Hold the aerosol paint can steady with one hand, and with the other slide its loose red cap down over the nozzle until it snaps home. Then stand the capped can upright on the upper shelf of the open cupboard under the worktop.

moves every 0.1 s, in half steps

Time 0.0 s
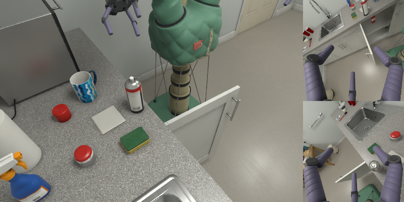C548 R475573392529552419405503468102e489489504 L625585430430554453445501584102e631509525

R499498502 L499498502
R493500502500498503500 L489500501498502499500
R485504503501496506500 L473506501495504496500
R467512502501494511500 L446518500491506495500
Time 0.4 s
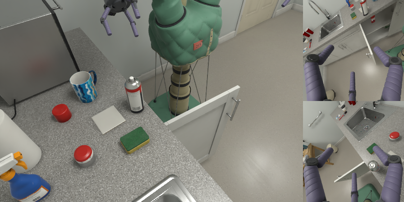C548 R474574392529552420406501466102e489489503 L622586429430554453446503584102e631509525

R449520499502490520500 L417530497486510491500
R434526498502486525500 L396538494483514489500
R424530497503484531500 L386542494480514486500
R420534496505484532500 L382544496479514488500
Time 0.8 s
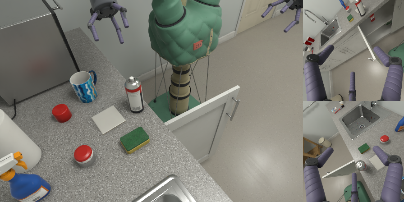C548 R462579391527558423410486458102e486490495 L603594428430554453454516587102e626508523

R419534498503484534500 L382544496479516488500
R419534498503484534500 L382544496479516488500
R419532498503484534500 L382544496479516488500
R420532496503484534500 L382544496479514488500
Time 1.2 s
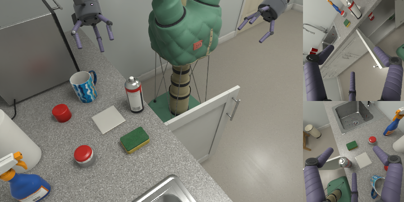C548 R446586390522565427420469448102e480492487 L581603426429553454465531588102e621509518

R420532499503484534500 L383542497479514488500
R420532499503482534500 L384542495479516488500
R420532499505484532500 L384542495477516487500
R422532498505484532500 L383544494477516487500
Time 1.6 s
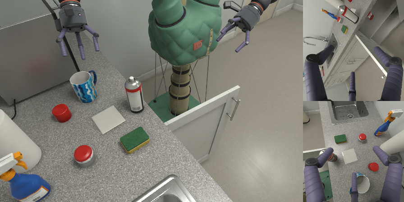C548 R432593388516571431435455439102e473496480 L559611424429553454478545586102e613513511

R422532498503484534500 L383544494479514488500
R420532499503482534500 L383544494479514488500
R420532499502484533500 L383544491479514488500
R420534499502484533500 L384542487480514489500
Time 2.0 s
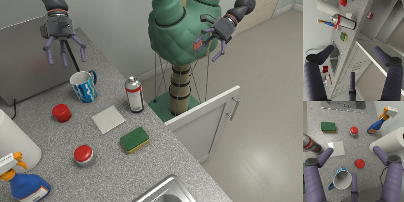C548 R417599387508574434453444432102e466501474 L537620422429554454490557581102e601519504

R420540496503484534500 L385542483480514489500
R421550495503484534500 L386542478482512490500
R425562493503484531500 L385544473482512490500
R432574491503486528500 L386542468484510492500
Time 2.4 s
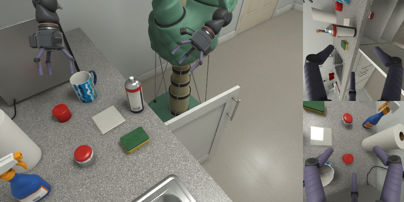C548 R402610385500576436473438426102e458508468 L516629417429554454501566575102e587528496

R441582490502488525500 L387542464484510492500
R451582491502490523500 L394538465485510493500
R461574491500492518500 L404536465487508494500
R469558493500494516500 L422528472490506497500
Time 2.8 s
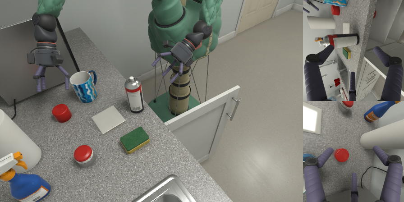C548 R393625383495577436487436424102e449519462 L497637410429554454509571569102e572538489

R478544495500496513500 L440520479491504498500
R487524497 L465508486
R496510502 L484500494496502499500
hold
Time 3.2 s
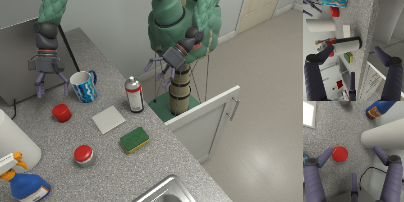C548 R390630382492577436491436424102e447524460 L491640407429553454512573567102e566544487

hold
hold
hold
hold
hold
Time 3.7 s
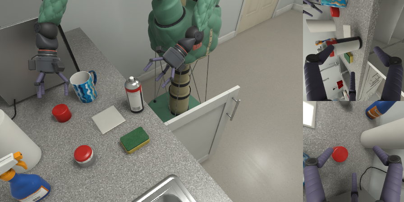C548 R390630382492577436490436424102e447524460 L491639407429553454512574567102e566544487

R502494504 L502494504
R502492504
L502494504
hold
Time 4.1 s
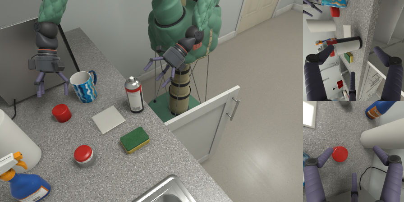C548 R391630382492577436490436424102e447523461 L491639408429553454512574567102e567543487

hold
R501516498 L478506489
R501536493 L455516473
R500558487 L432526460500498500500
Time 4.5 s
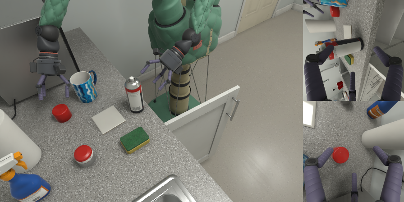C548 R391634381492577436490436424102e446526459 L486641404429553454512573567102e564546485

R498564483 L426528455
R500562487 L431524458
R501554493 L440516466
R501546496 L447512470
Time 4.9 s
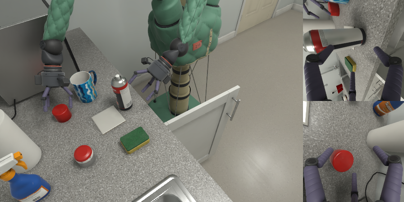C548 R390646378492577436490436424102e443534456 L473646396429553454511573567102e554554480

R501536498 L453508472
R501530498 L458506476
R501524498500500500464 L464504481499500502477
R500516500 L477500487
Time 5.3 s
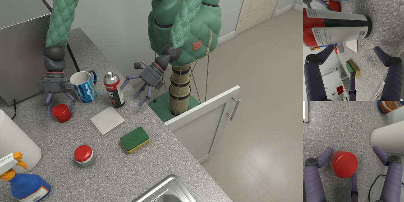C548 R390652377492577436490436424102e441540454 L466648391429553454511573567102e548560476

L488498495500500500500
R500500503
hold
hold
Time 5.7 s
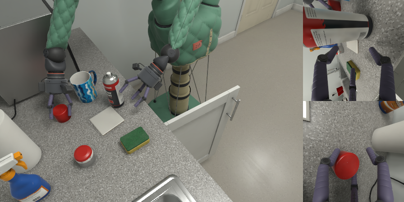C548 R390653377492577436490436424072e441541454 L465648390429553454511573567079e547561475

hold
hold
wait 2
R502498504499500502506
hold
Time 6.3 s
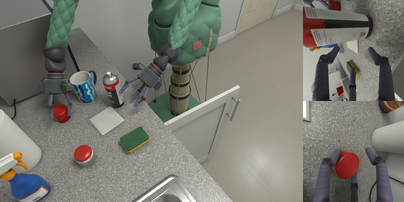C548 R390653377492577436491436424070e441541454 L465648390429553454511573567079e547561475

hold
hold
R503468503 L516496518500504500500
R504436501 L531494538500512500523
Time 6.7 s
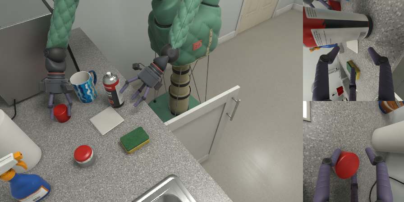C548 R390653378492577436491436424070e441540454 L465648391429553454512573567079e547560476

R508396499 L535492558500520500500
R517382501500502500500 L525492570500526500500
R526376503498508499500 L498496571500530500500
R535378505498512499500 L473498564500530500500
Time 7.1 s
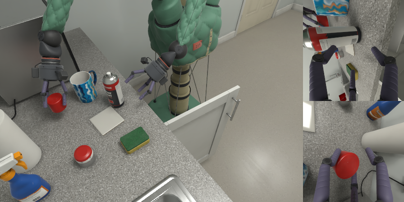C548 R393633377490576436489435425070e447526458 L469647402423553465521574564100e553555477

R546384510498518499500 L451502540500524500500
R559388513497522500500 L440502516500514500500
R574400520497526500500 L437500498
R586412527498528499500 L439498489
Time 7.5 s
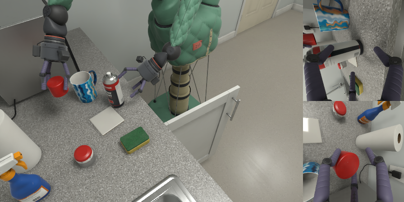C548 R403613379481575437480434428070e460509467 L459648406420553474528573562102e547557475

R600434536500528497500 L443496487
R608454542501526498500 L449498486
R614474547501524498500 L453496487
R614486550504522498500 L455496489
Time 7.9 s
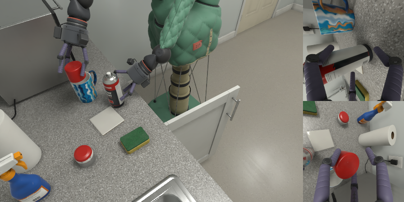C548 R422603386471575441467434432070e474498478 L449648403420553474528573562102e540562474

R611500548503518497500 L459496490
R602510540503514497500 L467496493499500502477
R584516530 L480496496
R562514522501504498500 L490496500
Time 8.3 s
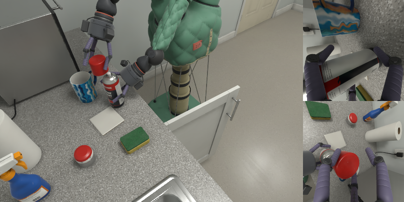C548 R440604393466576445460435435070e479496487 L443648401419553474528573562099e536565474

R535508514 L497496500500500500500
hold
hold
hold
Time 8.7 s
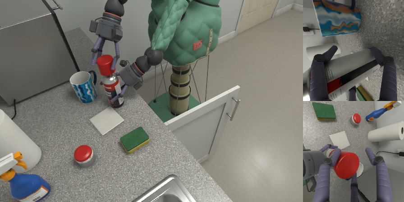C548 R445606395466577445459436435070e479496488 L442648400419553474528573562090e535565473

hold
R500508503
R499522502
R498532499
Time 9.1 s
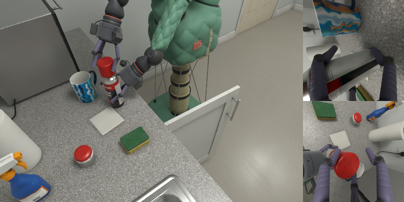C548 R444609394466577445459436435071e479497487 L442648400419553474528573562089e535565473

R500534500
R500532503e500530487
R501528506500500500490e502530491
R501526506500500500492
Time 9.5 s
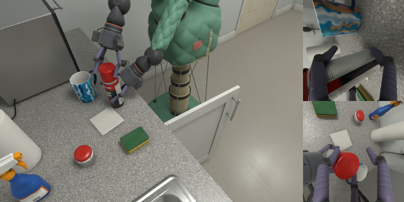C548 R444615394466577445459436435074e479503485 L442648400419553474528573562089e535565473

R500522503
R500522503
R502526504
R502526504
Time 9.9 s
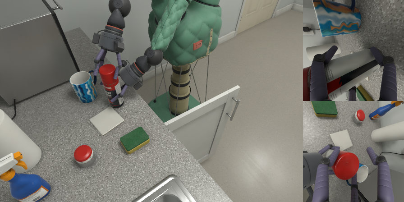C548 R444616394467576445459435436075e479505484 L442648400419553474528573562089e535566473

R502524504
R502510504
R502496504
R502494504
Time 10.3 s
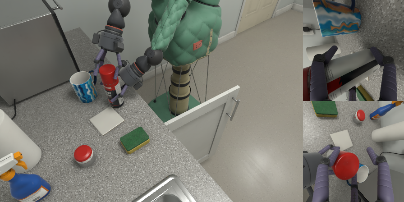C548 R444616394467577445459436435076e479505485 L442648400419553474528573562089e535566473

hold
hold
hold
R501494506
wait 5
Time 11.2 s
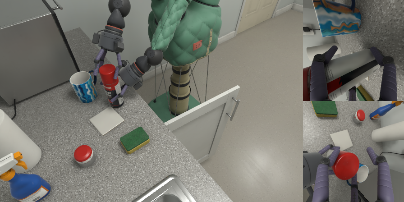C548 R444616394467576445459436435075e479505485 L442648400419553474528573562089e535565473

hold
L500498503
hold
hold
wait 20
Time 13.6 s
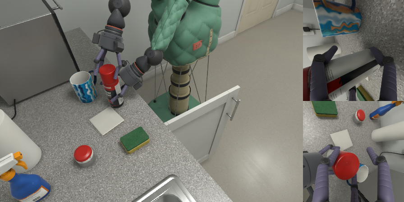C548 R444616394467576445459436435075e479505485 L442648400419553474528573562089e535565474

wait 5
R502494504
hold
hold
hold
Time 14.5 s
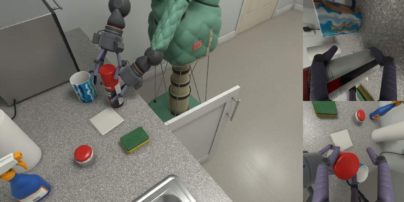C548 R444616394467577445459436435076e479504485 L442648400419553474528573562089e535565474

hold
hold
hold
hold
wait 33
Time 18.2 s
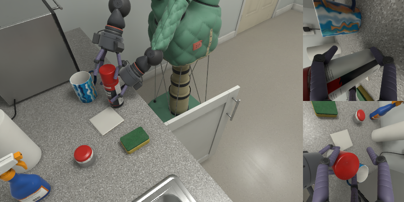C548 R444616394467577445459436435076e479504485 L442648400419553474528573562089e535565474

hold
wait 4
L502498504500500500512
R501496506 L503498505
hold
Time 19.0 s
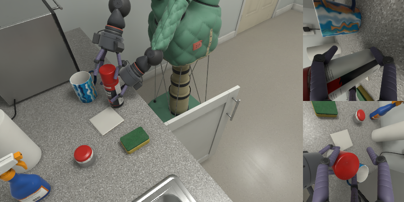C548 R444616394467577445459436435076e479504485 L442648400419553474528573562091e535565473

Re490490484
Re485484477
Re483484473
Re485484477
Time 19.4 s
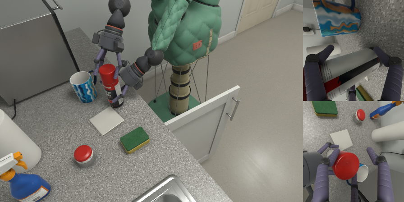C548 R444616394466577445459436435076e478502482 L442648400419553474528573562102e536565473

Re485484477
Re483486473
R502496504500500500526
hold
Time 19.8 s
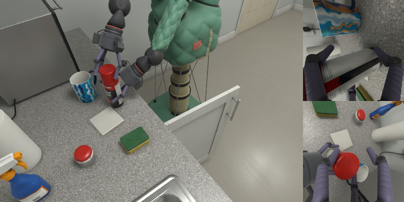C548 R444616394466577445459436435076e475499479 L442648400419553474528573562102e536565474

L501496506
L505496507
L509496508
R502496504 L538494513
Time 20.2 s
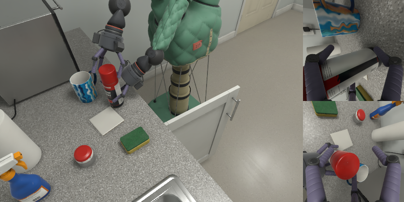C548 R444616394467577445459436435102e475499479 L444648401419553474528573562102e536565474

R504494508e495494493 L572492523
R514488524494504501500e505496512 L602488527
R528484544490508502500 L616486523
R537480562485512503500 L621480501
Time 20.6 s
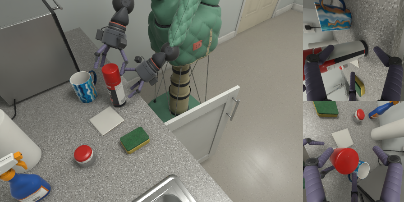C548 R447615399464574443458433439102e477498482 L462647405419553474528574562102e547557475

R542482568480514502500 L620476477
R541490567476518501500 L617472459
R538504560472522503500 L615470452
R527522543469524503500 L616464450
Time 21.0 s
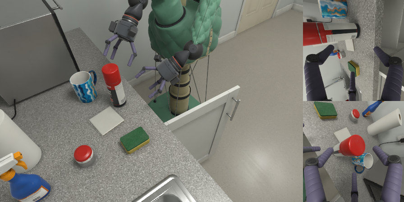C548 R454614411456564437452424456102e481499493 L483642398419552474528574562102e562552472

R518538525469524503500 L615462455
R511546509467526502500e481558417 L615460455
R509552505466526503500e481568401 L615458458
R507552504466526503500e486578398 L616456460
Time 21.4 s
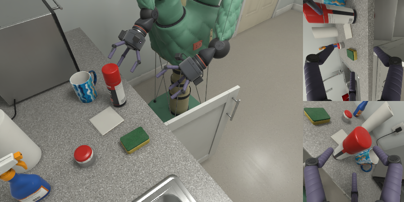C548 R456623412445550433448417481102e479508481 L504635389419553474528574562102e576548469

R506552505466524503500 L616454463
R508552506465524505500 L616452466
R506552505466524506500 L615454465
R500554500471524504500 L606458468
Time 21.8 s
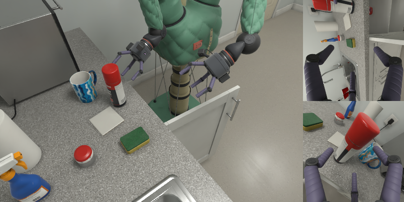C548 R457634412433534434449415507102e479526465 L526627383419553474528574562102e588545469

R491556492475520502500 L593462473
R482552488480516502500e499582442 L568470481
R476544488486510501500e489568447 L547478487
R482526490e489544463 L525488495
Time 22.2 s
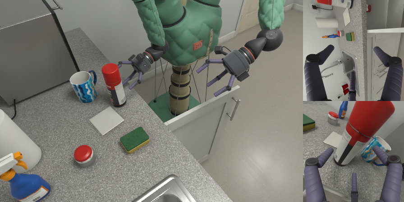C548 R454644410427526437451416522102e479541454 L538623379419553474528573562102e595544469

R490510497497502500500
R499498502 L503494503
hold
hold
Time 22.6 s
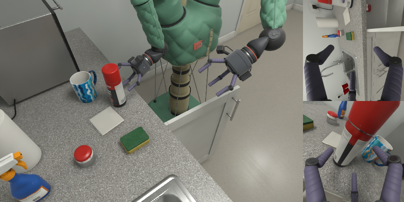C548 R453644409427526437451416523102e479543452 L539622379419553474528573562102e596544469

R490502487
R479506472498500499500
R468506463
R463502467
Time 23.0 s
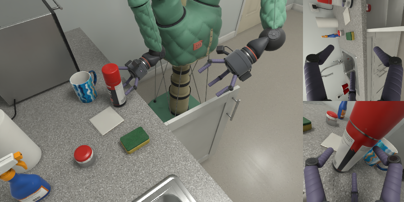C548 R449646404427526437451416523102e477545451 L538622379419553474528573562102e596544469

R465498471 L502496504
R469498477501498498478
R480498486
R489496494500500500500
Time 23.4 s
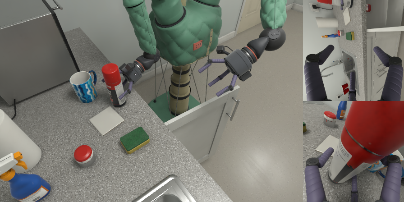C548 R444646399427526437450416523096e474545451 L539622379419553474528573562102e596544469

hold
hold
hold
R515474504
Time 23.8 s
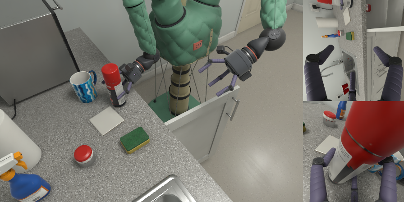C548 R444646399427527437450416523090e474545451 L539622379419553474528573562102e596544469

R533454507
R561446514499502502500
R586456524500504500500
R605472532499506502500
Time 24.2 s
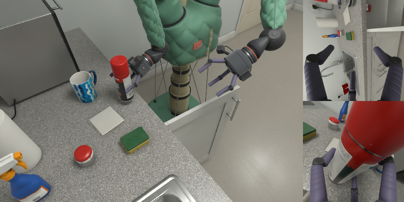C548 R456638402426527438451416523090e480538452 L539622379419553474528573562102e596544469

R614482534497508500500
R616492536497508500500
R614498537500508500500
R608518535500508500500
